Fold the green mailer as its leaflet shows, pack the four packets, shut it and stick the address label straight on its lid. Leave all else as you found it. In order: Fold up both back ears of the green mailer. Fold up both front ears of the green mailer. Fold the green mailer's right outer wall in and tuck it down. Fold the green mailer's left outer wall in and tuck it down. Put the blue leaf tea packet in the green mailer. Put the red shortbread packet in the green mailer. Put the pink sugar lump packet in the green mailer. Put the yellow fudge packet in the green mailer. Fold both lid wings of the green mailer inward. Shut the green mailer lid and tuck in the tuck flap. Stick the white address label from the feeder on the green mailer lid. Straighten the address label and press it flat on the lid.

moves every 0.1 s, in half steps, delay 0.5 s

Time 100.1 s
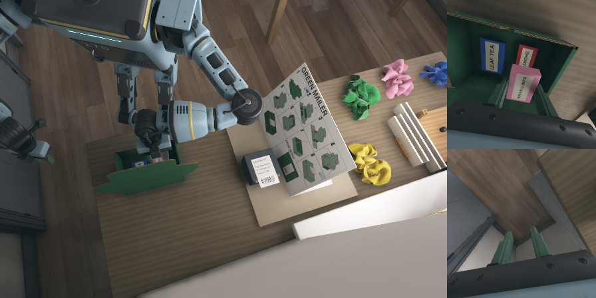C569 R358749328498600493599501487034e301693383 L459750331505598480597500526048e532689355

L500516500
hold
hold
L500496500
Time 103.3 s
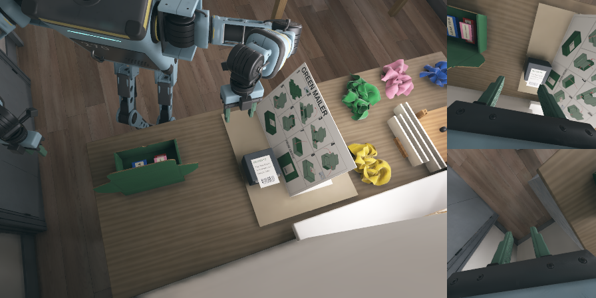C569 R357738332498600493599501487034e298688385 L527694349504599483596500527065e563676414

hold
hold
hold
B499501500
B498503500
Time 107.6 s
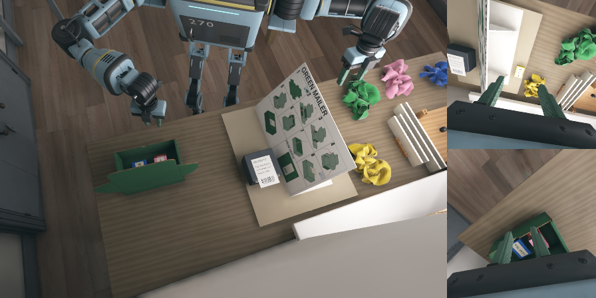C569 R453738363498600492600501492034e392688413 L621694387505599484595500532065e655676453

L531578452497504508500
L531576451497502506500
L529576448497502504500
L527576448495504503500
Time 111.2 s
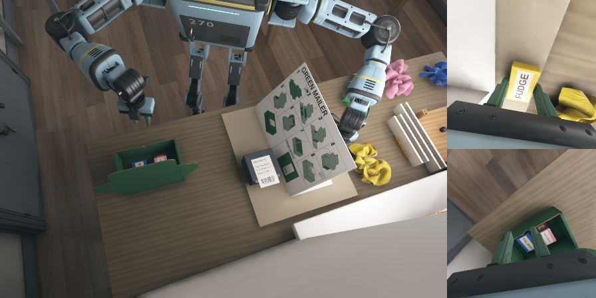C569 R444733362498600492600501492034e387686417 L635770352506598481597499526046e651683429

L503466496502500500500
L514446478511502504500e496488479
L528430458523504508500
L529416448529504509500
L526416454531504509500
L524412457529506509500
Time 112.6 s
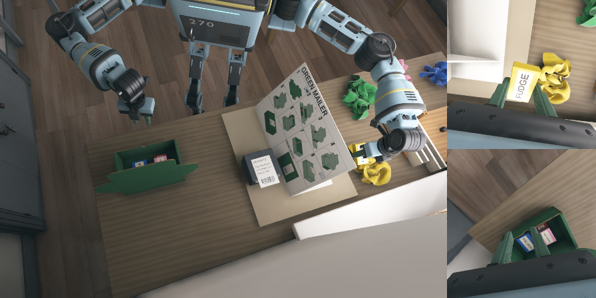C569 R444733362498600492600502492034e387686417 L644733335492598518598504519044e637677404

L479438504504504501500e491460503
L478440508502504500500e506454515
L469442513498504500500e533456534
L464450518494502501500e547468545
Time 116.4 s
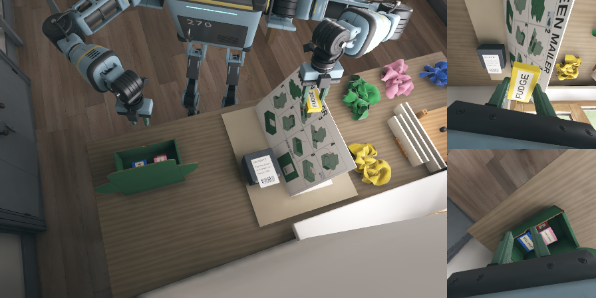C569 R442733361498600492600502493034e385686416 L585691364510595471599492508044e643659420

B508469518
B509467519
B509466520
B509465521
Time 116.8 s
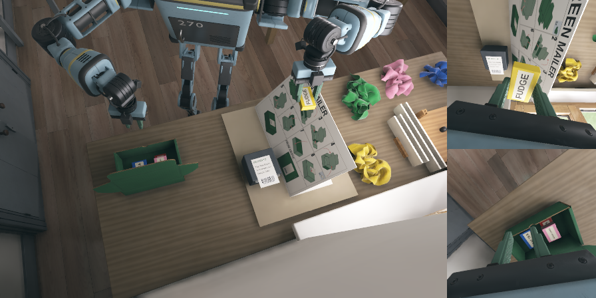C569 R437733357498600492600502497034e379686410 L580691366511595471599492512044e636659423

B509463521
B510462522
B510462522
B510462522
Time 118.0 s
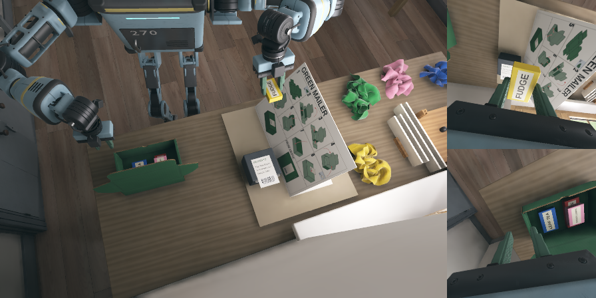C569 R414733337500600492599501516034e347686378 L552691372516595474595492530044e597660439

B506475514
B505478512
B505482511
B504485509
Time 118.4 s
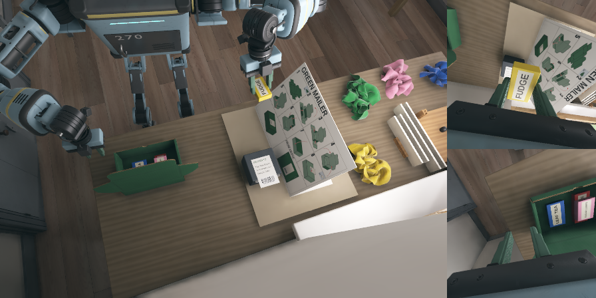C569 R407733329500600492598501522034e338686367 L544691373518595475593492536044e584660443

B503488507
B502492505
B501495503
hold
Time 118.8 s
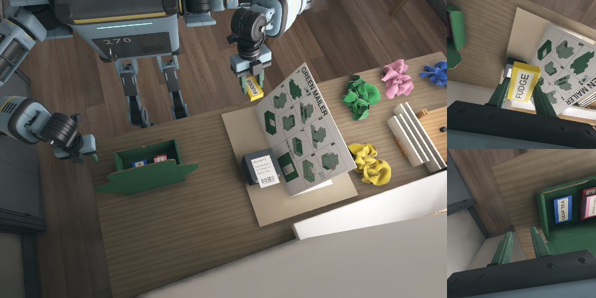C569 R403733324501600492597501526034e332686358 L537691373519595476591492540044e574660445

hold
L463522481502502502500
L425544463502504502500
L409550454502504502500
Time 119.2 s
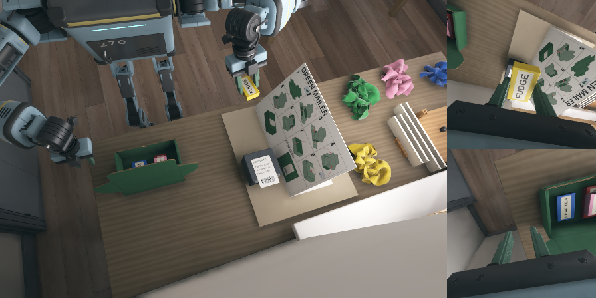C569 R401733321501600492596501528034e329686353 L534691373520595476591492542044e569660446

L409548454502504502500e470472416
L410548456502504502500
L412546456502504502500
L409546454501504504500
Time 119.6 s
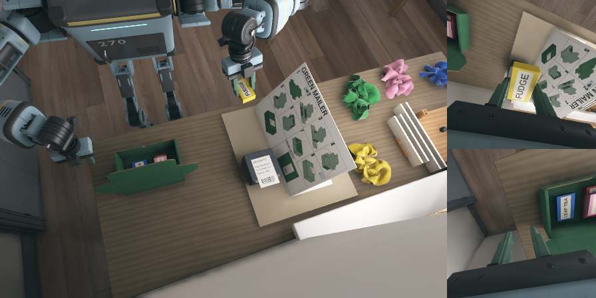C569 R402733322501600492596502528034e329686353 L529695371518595476591493541044e568659443

L407546453501504504500
L410544454501504504500e439498416
L410546456
L410546456500504502500
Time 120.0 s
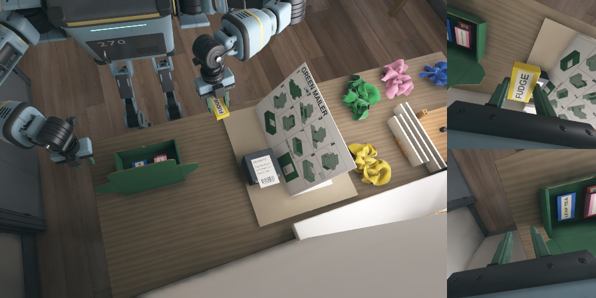C569 R401733321501600492596502528034e329686353 L509705361517596477592493538044e562653424

L412548456502506502500
L412548454501504504500
L412550454499504504500e421526440
L414550457499504504500e422526448
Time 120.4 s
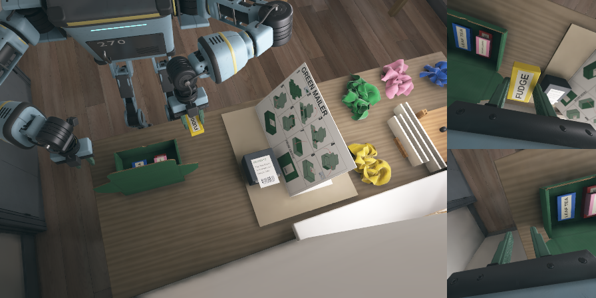C569 R401733321501600492596502528034e329686353 L489716351514597478593495535044e549653404

L416552457501504504500e423534454
L416556457501506504500e418542457
L420564458e417548463
L424566458500504502500e420548472
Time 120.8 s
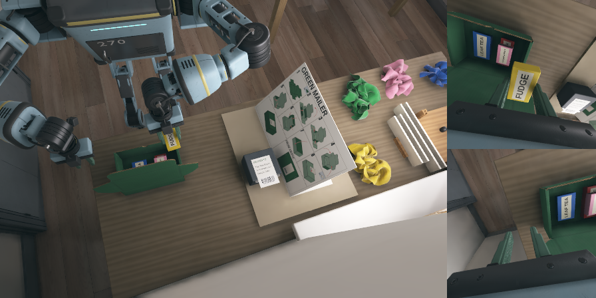C569 R401733321501600492596502528034e329686353 L470727341511597479595496532044e534658387

L431564464499506504500e428548480
L459540479
L489512492
hold
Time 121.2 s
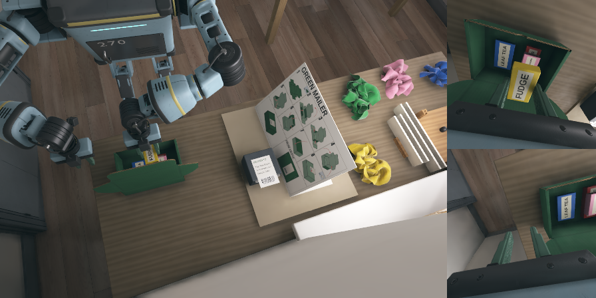C569 R401733321501600492596502528034e329686353 L451740332508598480596498529044e516666377

hold
hold
hold
R505494493502484502497 L502530498
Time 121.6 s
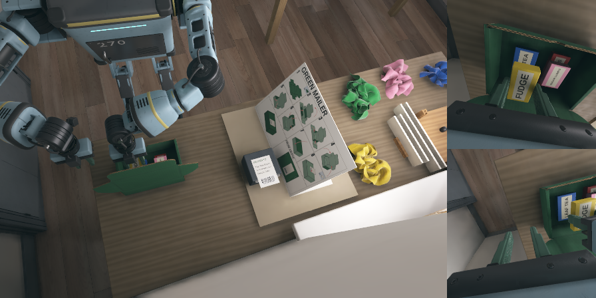C569 R401733321501600492596501528034e329686353 L439751326506598480596499526044e501675372

R511488486502468502496 L502560498
R513484482502464502497 L500568500
R513482482502464502500 L500558498
R513482482502462502497 L500542500e490522500
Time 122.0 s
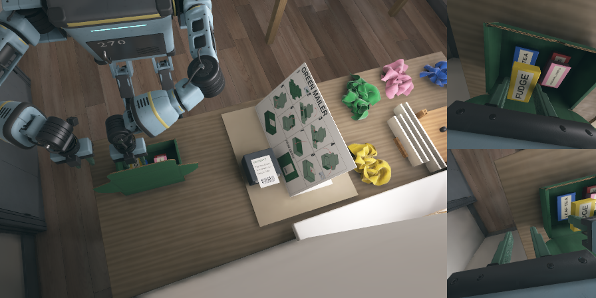C569 R401733321501600492596501528034e329686353 L439751326506598480596500526044e501675372

R513482482504462503500 L500528500500500500517e492512501
R513482482504464503497 L500514500e498506502
R514482480502464502500 L500508502e500504500
R514482480502464502500
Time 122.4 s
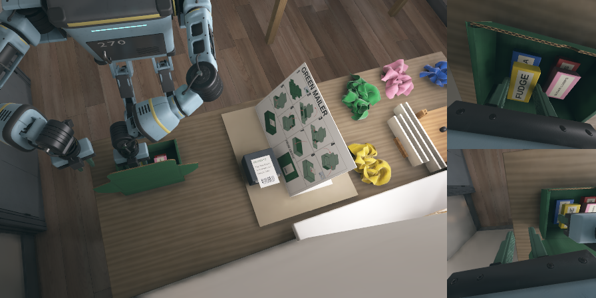C569 R403730318500600494588503548028e331685351 L439762325506598480596500526044e500681372

R513482482502464500500 L500496500
R514482480502462500500 L500474500
R514484480502462502500 L500452500
R514484480502464502500 L500430500
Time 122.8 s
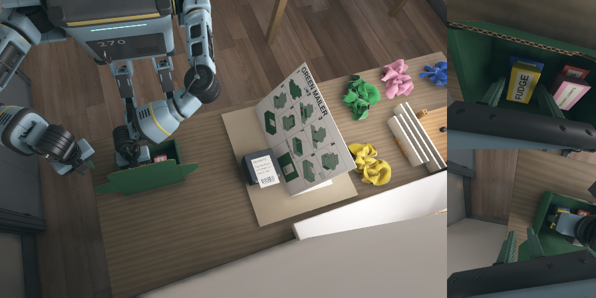C569 R406726314500600496570503571022e336682349 L439768325506598480596500526061e498685372

R513486482502464500500 L504420501500502502497e516450501
R513488482502464500500 L514426502499514508500
R513488482502464500500 L524440502496528513500
R513490482502462500500 L534448502491534515500
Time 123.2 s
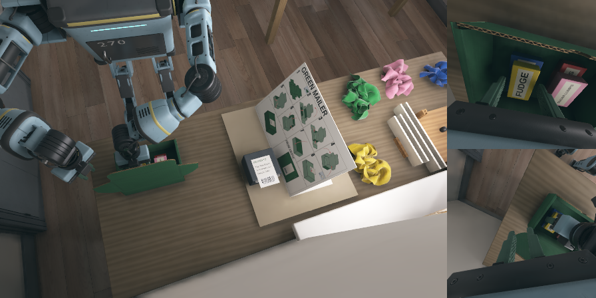C569 R409723310500600498547502588022e341680348 L439764326506598480596500526061e499684372

R513492484502462500500e521488496 L538450503490534512500
R511496486502464500500e521488496 L542452505492534513497
R511500486502464500500e521494497 L544454506492536513500
R511502484502464498500 L548456504490536510497
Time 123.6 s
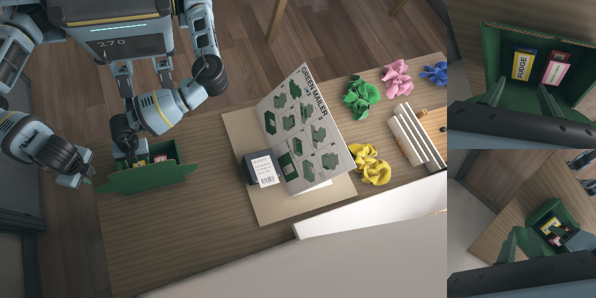C569 R412719306499600499521501598022e347678346 L441748326500598479598504519061e504675373

R508506487502466498500 L550460505488534508500
R503504492502478500500 L554462505489536506497e564492543
L556462506489536506500
L558466506489536504497
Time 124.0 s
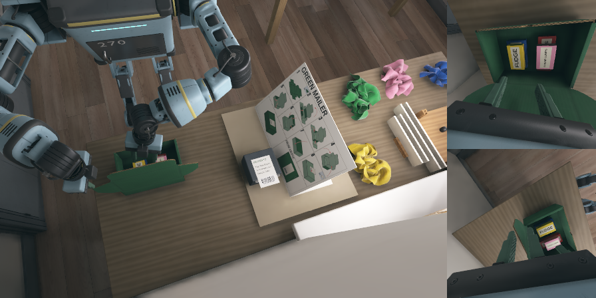C569 R415718302499600501493499600022e352676345 L450737327484595474599515492055e522671378

L558472504489536502500
L560474502487536502497
L561478500487536502500
L561484498488536500497
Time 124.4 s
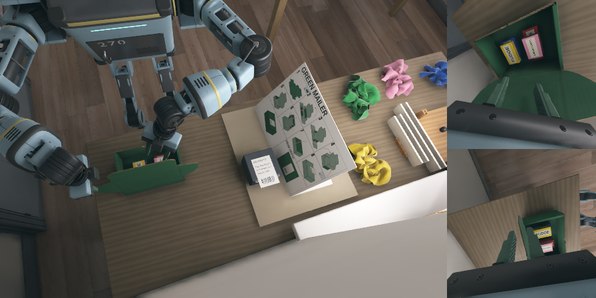C569 R416719300499600502473497596022e356676345 L461728328470591472591519464049e537669388

L562486496488538498500e524506528
L558492496490538498497e517504521
L556496491490538498500
L555502487490538496497
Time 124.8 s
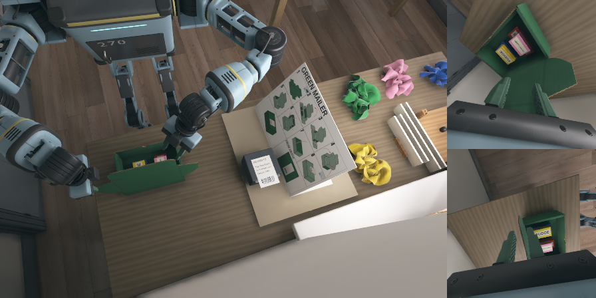C569 R416719300499600502473498596022e356676345 L474722329461588474578517439043e548671398

L553504485490536496500
L548512482493536495497
L542516479493536495500
L525512486494522497497
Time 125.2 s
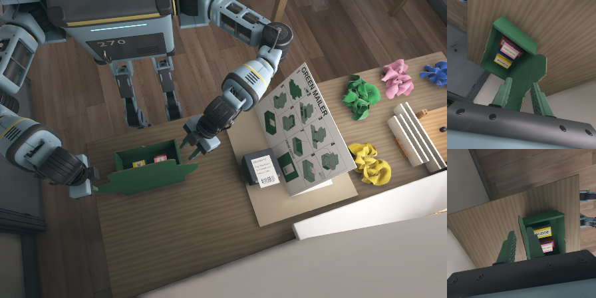C569 R416719300499600502473498596022e356676345 L487719328454586479557511419037e554673404

L507504495498508498500
L500500500500502498497
R500500500
R500504500 L498502500500498500497
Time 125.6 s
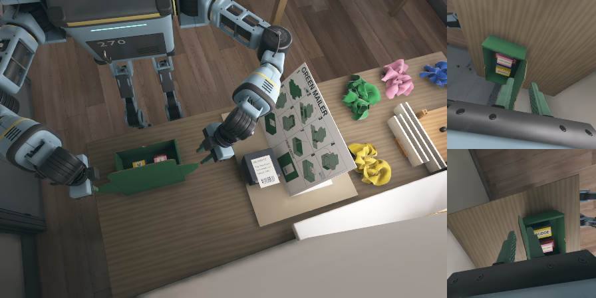C569 R416719300499600502473498596022e356676345 L499721325451586487533504406031e554676404

R500516500 L490514498
R500530500 L482530499
R500546500 L474544498e493514493
R500556500 L470550495e490514488
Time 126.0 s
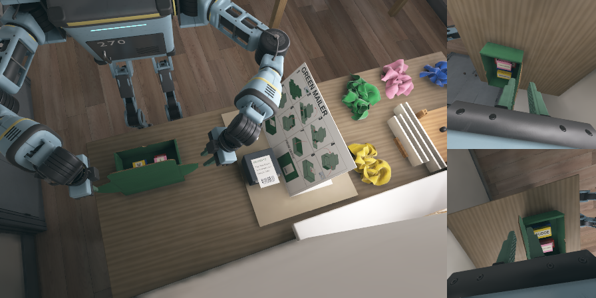C569 R416719300499600502473498596022e356676345 L501722323451587490526503403025e552677402

R500552500 L475544494
R500538500 L483534495
R500518502 L490518496
R500506502
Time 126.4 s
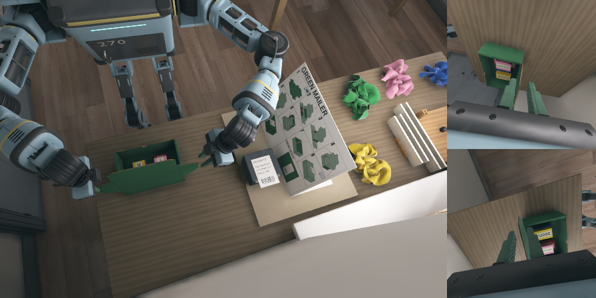C569 R417723300499600502473498596022e356678345 L498727323451587489527503404022e552679401

hold
R500500500500500500478 L500500500500500500478
hold
hold
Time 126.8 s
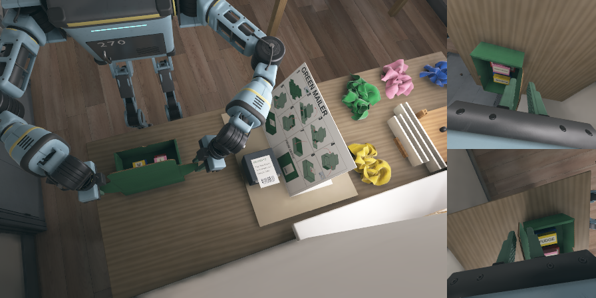C569 R416733300499600502473497596022e355683345 L493735322451587489526503404022e550682399

R500500500
R500500502500502500500 L500500502500498500500
R499500508500516500500 L497500508500486500500
R498500514500530500500 L495498515500470500500
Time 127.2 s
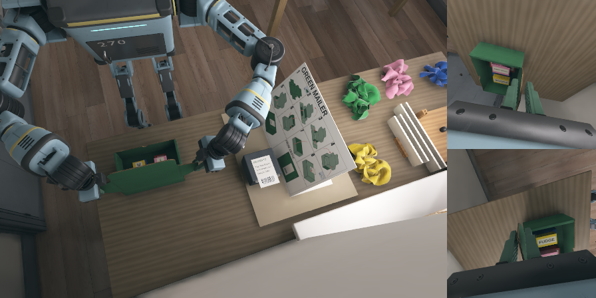C569 R416733300499600502473498596008e355683345 L493736322451587489526503404008e549682399

R499500516500536500500 L493498517500464498500
R499500516500536500500e487494502 L491498517500464500500
R501500516500536500500e492496501 L491500515500464500500
R501500516500538500500 L489500514500464500500
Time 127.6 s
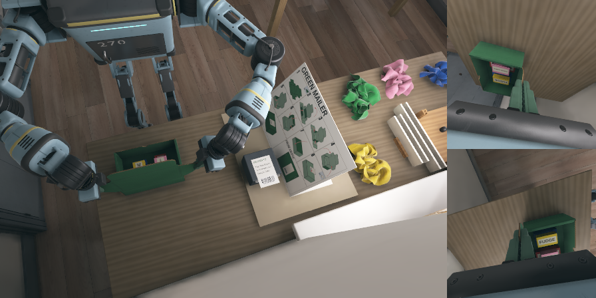C569 R416733300499600502475498597002e355683345 L493736322452587488528503404002e550682399

R503500517500538500500 L487500514500464500500
R504500515500536500500 L487500514500464500500e503482505
R506500515500536498500 L485500514502464500500
R506500515499536496500 L484500511502466500500
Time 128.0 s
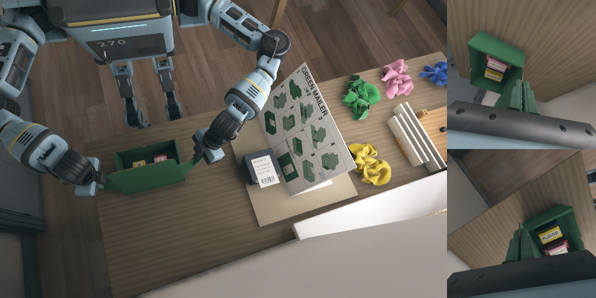C569 R416733304499600501501499600002e352684346 L491735326458587475553502415002e554681404

R507498515497538495500 L484500511502464500500
R508498514497538493500 L484500511502464500500
R510498514495536491500 L482502509504464501500
R512498512495536491500 L483502507504464501500
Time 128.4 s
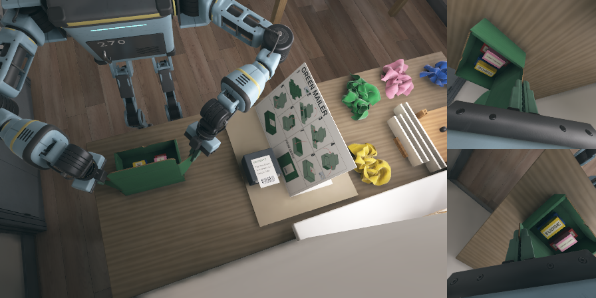C569 R417733307500600500529500596002e350684346 L489735329467587464574501433002e556678407

R514498511493536491500e487500502 L483504507504464503500
R514498511492536490500 L483504507504464503500
R514498511490536490500 L481502507506462503500e475494469
R515498507490536490500 L481502507508464503500
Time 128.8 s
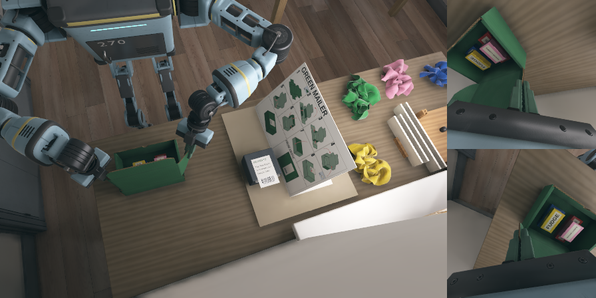C569 R418734311501600499555500584002e349686346 L486735331479587455590499456002e555676406

R517498505487536492500 L481504505510464504500
R517500505485536491500 L479506504510464504500
R518498503485536491500 L479504503510464504500
R518500501483536493500 L479504503511464506500
